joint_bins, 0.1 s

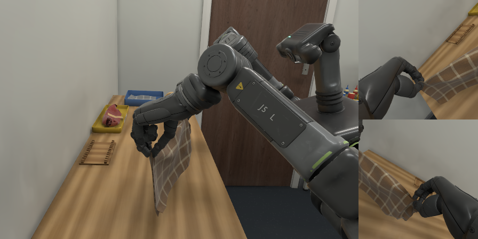R joints 154 25 -97 113 -93 86 -85, 498 -33 989, 16 3 -99, 98 -12 16, 0, tips 17 43 122, 24 55 124, 5 53 124, -10 43 56, -22 42 51. L joints 128 53 -77 102 87 -75 34, 585 195 988, 12 -11 -99, -93 33 -15, 0, tips 15 -41 123, 22 -53 126, 8 -51 124, -10 -43 56, -22 -42 51. Torso joints 98. Base. Camera 578 722 1231, -8 -95 -32, -100 7 6

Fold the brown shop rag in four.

126 122 134 128 129 139 138 0 128 128 128 128 128 128 128 128 128 128 128 128 128 128 128 125 125 129 120 133 132 114 0 128 128 128 128 128 128 128 128 128 128 128 128 128 128 128 128 128 128 128
